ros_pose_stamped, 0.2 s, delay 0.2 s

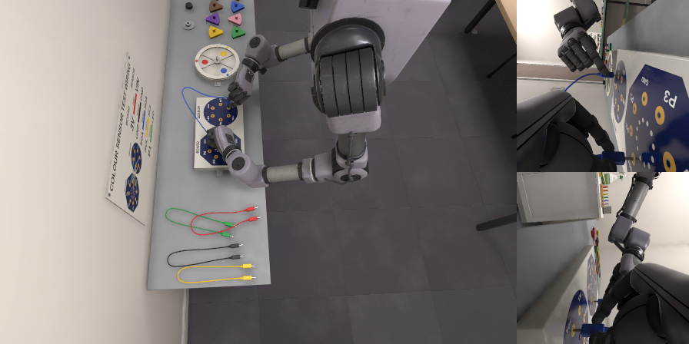R 290 -106 861, 69 38 -62, -28 93 25, 0, tips 15 36 125, 21 57 125, 5 45 63, -12 43 56, -28 40 51. L 344 58 862, 75 -23 -62, 9 96 -25, 0, tips 15 -37 124, 21 -58 126, 5 -45 63, -12 -43 56, -28 -40 51. Base. Camera 198 561 1812, -3 -38 -92, -100 -6 6
right_pose: {position: {x: 0.2899, y: -0.1064, z: 0.8611}, orientation: {x: -0.077, y: 0.895, z: 0.177, w: 0.402}}
right_gripper: {position: 0.0000}
right_thumb: {thumb_x: 0.0146, thumb_y: 0.0362, thumb_z: 0.1246}
right_index: {index_x: 0.0214, index_y: 0.0575, index_z: 0.1249}
right_middle: {middle_x: 0.0050, middle_y: 0.0449, middle_z: 0.0630}
right_ring: {ring_x: -0.0118, ring_y: 0.0427, ring_z: 0.0559}
right_little: {little_x: -0.0278, little_y: 0.0403, little_z: 0.0512}
left_pose: {position: {x: 0.3436, y: 0.0580, z: 0.8618}, orientation: {x: -0.013, y: 0.899, z: -0.135, w: 0.417}}
left_gripper: {position: 0.0000}
left_thumb: {thumb_x: 0.0148, thumb_y: -0.0368, thumb_z: 0.1243}
left_index: {index_x: 0.0214, index_y: -0.0581, index_z: 0.1262}
left_middle: {middle_x: 0.0050, middle_y: -0.0453, middle_z: 0.0627}
left_ring: {ring_x: -0.0117, ring_y: -0.0427, ring_z: 0.0562}
left_little: {little_x: -0.0277, little_y: -0.0398, little_z: 0.0510}
base: {forward: 0.0000, left: 0.0000, turn_left: 0.000}

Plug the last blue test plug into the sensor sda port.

right_pose: {position: {x: 0.2911, y: -0.1072, z: 0.8515}, orientation: {x: -0.069, y: 0.895, z: 0.193, w: 0.396}}
right_thumb: {thumb_x: 0.0196, thumb_y: 0.0539, thumb_z: 0.1182}
right_index: {index_x: 0.0204, index_y: 0.0397, index_z: 0.1170}
right_middle: {middle_x: 0.0050, middle_y: 0.0449, middle_z: 0.0621}
right_ring: {ring_x: -0.0117, ring_y: 0.0427, ring_z: 0.0556}
right_little: {little_x: -0.0276, little_y: 0.0404, little_z: 0.0511}
left_pose: {position: {x: 0.3440, y: 0.0621, z: 0.8518}, orientation: {x: -0.022, y: 0.897, z: -0.154, w: 0.414}}
left_thumb: {thumb_x: 0.0185, thumb_y: -0.0563, thumb_z: 0.1160}
left_index: {index_x: 0.0194, index_y: -0.0379, index_z: 0.1170}
left_middle: {middle_x: 0.0050, middle_y: -0.0443, middle_z: 0.0637}
left_ring: {ring_x: -0.0117, ring_y: -0.0427, ring_z: 0.0561}
left_little: {little_x: -0.0277, little_y: -0.0398, little_z: 0.0506}
base: {forward: 0.0000, left: 0.0001, turn_left: 0.000}
